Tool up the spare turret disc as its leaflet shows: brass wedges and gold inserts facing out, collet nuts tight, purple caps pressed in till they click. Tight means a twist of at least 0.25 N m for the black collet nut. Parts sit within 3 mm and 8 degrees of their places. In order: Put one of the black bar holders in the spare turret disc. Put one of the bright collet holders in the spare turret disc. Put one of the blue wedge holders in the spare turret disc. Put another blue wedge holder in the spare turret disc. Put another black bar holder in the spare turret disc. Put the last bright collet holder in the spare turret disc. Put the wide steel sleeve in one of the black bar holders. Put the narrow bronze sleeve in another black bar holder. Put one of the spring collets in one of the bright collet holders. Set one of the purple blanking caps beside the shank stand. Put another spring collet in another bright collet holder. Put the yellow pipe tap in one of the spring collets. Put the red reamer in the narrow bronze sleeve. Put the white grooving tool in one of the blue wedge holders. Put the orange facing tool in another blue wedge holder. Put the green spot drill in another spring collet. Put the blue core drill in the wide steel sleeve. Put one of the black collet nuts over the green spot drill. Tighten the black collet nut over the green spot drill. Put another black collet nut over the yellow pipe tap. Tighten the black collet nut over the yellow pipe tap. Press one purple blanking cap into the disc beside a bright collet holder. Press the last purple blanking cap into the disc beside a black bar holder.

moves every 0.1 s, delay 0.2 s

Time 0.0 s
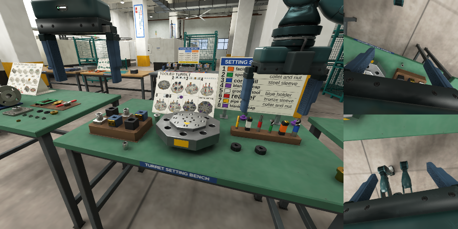C523 R555528330500600500599500487110e601508281 L457512329501600500401501513110e407491286 E508523

hold
R500498500 L500498500
R500493500e500493500 L500493500e500493500
R500486500e500485500 L500486500e500485500
R500479500e500479500 L500479500e500479500
R500475500e499477500 L500475500e502477500
R500473500e498476500 L500473500e502477500
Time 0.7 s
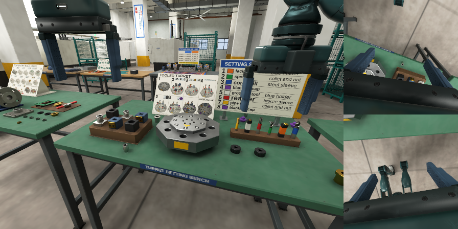C523 R555528330500600500599500487110e601507281 L457511329501600500401501513110e407491286 E508523

R500476500e499478500 L500476500e501478500
R500479500e500479500 L500479500e500479500
R500480500e500480500 L500480500e500479500
R500480500e500480500 L500480500e500480500
R500480500e500480500 L500480500e500480500
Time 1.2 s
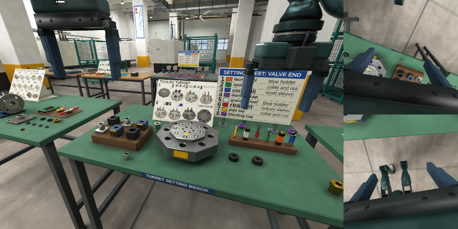C523 R555526330500600500599500487110e600507281 L457510329501600500401501513110e407491286 E508523

R500481500e500480500 L500481500e499480500
R500480500e500479500 L500480500e500479500
R500480500e500479500 L500480500e500480500
R500480500e500480500 L500480500e500480500
R500484500e502482500 L500484500e498481500
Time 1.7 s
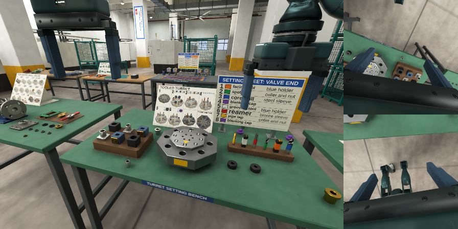C523 R555526330500600500599500487110e600507281 L457510329501600500401501513110e407491286 E508523

R500490500e503487500 L500491500e496486500
L500497500
hold
hold
hold
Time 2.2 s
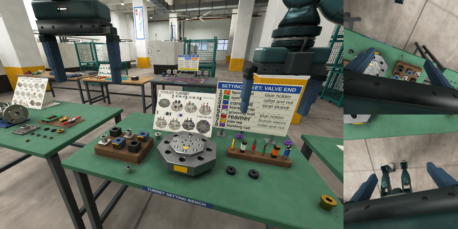C523 R555528330500600500599500487110e601508281 L457512329501600500401501513110e406492286 E508523

hold
E496507
E485527
E472551
E464566
E467560
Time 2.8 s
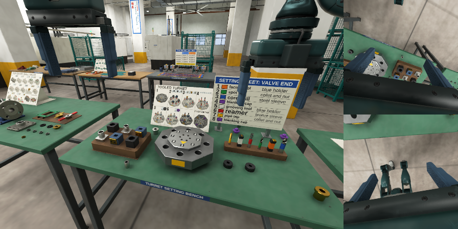C528 R550526333500600500600500492110e598506287 L453510328501600500400501508110e404490282 E505528

hold
hold
hold
hold
hold
